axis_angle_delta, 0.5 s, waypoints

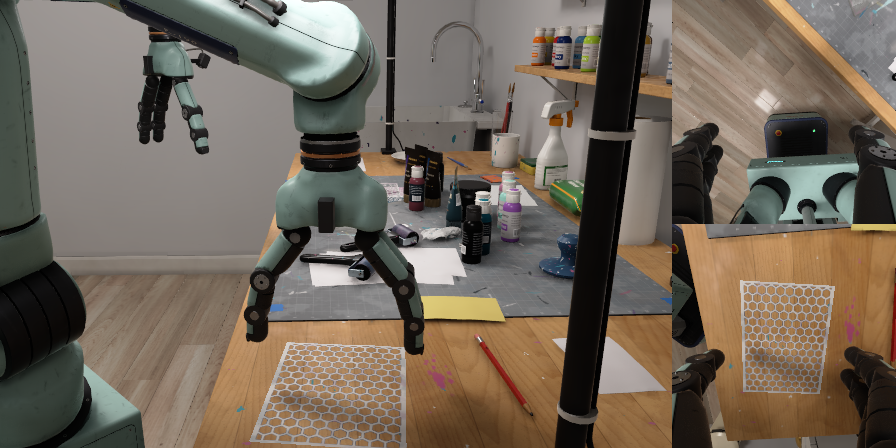R 280 -538 74, 0 -1 -100, 62 -78 1, 147, tips 0 -86 177, 15 84 178, -15 84 178. L 460 74 194, 0 0 -100, 0 -100 0, 152, tips 0 92 177, 15 -91 178, -15 -91 178. Camera -135 -957 370, 67 68 -29, 71 -71 -1

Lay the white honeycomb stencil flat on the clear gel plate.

right position: 0.3 0.1 -3.5; rotation: 0.24 0.36 0.90 0.1; gripper: 14.8; thumb: 0.0 0.0 0.0; index: 0.0 0.0 0.0; middle: 0.0 0.0 0.0
left position: 0.0 0.0 0.0
